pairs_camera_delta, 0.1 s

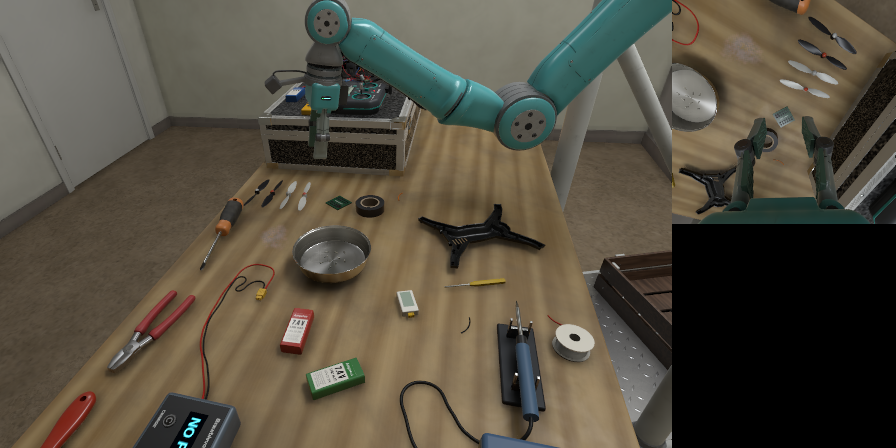R -37 -158 838, -10 81 57, -24 -58 78, 46. Camera 488, -7 -82 -56

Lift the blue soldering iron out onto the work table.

position x=+29 y=+28 z=-37 rotation rx=-0.2 ry=-6.6 rz=-1.0
